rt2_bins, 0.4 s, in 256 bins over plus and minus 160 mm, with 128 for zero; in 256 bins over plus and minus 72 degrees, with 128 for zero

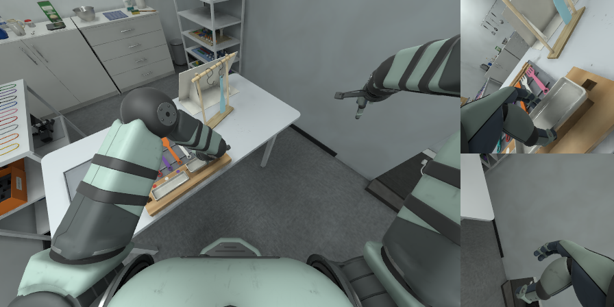R 562 -450 348, 2 -31 -95, 87 -46 16, 61, tips 12 3 105, 20 76 105, 6 76 105, -8 34 55. L 524 128 85, 0 1 -100, -77 -63 -1, 51, tips 12 -8 104, 20 -71 106, 6 -72 105, -8 -36 47. Base. Head 0 55. Camera 127 -1 696, 57 0 -82, 0 -100 0

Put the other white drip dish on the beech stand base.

0 128 128 128 128 128 128 61 128 128 128 128 128 128 128 128 128 128 128 128 128 130 128 128 128 128 141 128 128 128 128 128 128 128 128 128 128 128 128 128 128 128 128 128
